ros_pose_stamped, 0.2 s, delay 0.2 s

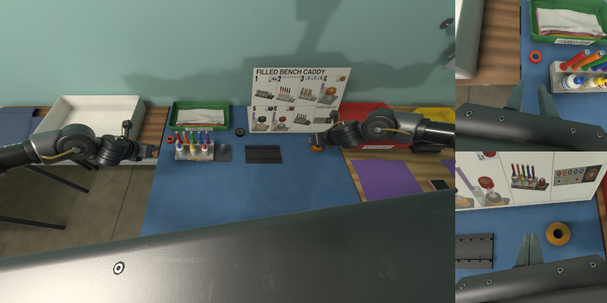R 487 -442 86, 50 1 -87, 2 -100 0, 0. L 533 250 106, 53 -21 -82, -35 -94 1, 28. Camera 117 -10 702, 51 -7 -86, -14 -99 0
right_pose: {position: {x: 0.4871, y: -0.4422, z: 0.0855}, orientation: {x: -0.966, y: -0.010, z: -0.259, w: 0.001}}
right_gripper: {position: 0.0000}
left_pose: {position: {x: 0.5328, y: 0.2504, z: 0.1059}, orientation: {x: 0.938, y: -0.171, z: 0.295, w: 0.058}}
left_gripper: {position: 0.0278}

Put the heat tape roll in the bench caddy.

right_pose: {position: {x: 0.4880, y: -0.4519, z: 0.0804}, orientation: {x: -0.975, y: -0.045, z: -0.219, w: 0.002}}
right_gripper: {position: 0.0548}
left_pose: {position: {x: 0.5328, y: 0.2507, z: 0.1059}, orientation: {x: 0.938, y: -0.170, z: 0.295, w: 0.058}}
